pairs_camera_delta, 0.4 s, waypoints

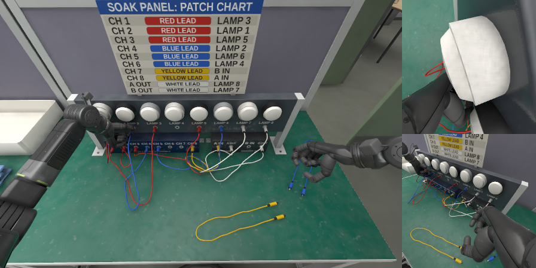R 277 106 525, -46 74 50, -30 -66 69, 12, tips 17 28 107, 17 67 108, 6 43 74, -10 40 66, -22 39 60. L -270 -4 748, 74 1 68, 56 -57 -60, 0, tips 17 -35 106, 19 -56 108, 6 -45 63, -10 -43 56, -22 -42 51. Base. Head 0 47. Camera 1485, 0 -68 -73

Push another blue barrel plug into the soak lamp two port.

R: position x=+0 y=+0 z=+0 grip=-1 thumb thumb_x=+0 thumb_y=+0 thumb_z=+0 index index_x=+0 index_y=+0 index_z=+0 middle middle_x=+0 middle_y=+0 middle_z=-1 ring ring_x=+0 ring_y=+0 ring_z=-1 little little_x=+0 little_y=+0 little_z=-1 | L: position x=+0 y=-4 z=+2 rotation rx=-0.5 ry=-0.4 rz=-0.4 grip=-1 thumb thumb_x=+4 thumb_y=-20 thumb_z=-12 index index_x=+5 index_y=+19 index_z=-14 middle middle_x=+0 middle_y=-1 middle_z=+0 ring ring_x=+0 ring_y=-1 ring_z=-1 little little_x=+0 little_y=+0 little_z=+0 | base forward=+0 left=+0 turn_left=+0.0
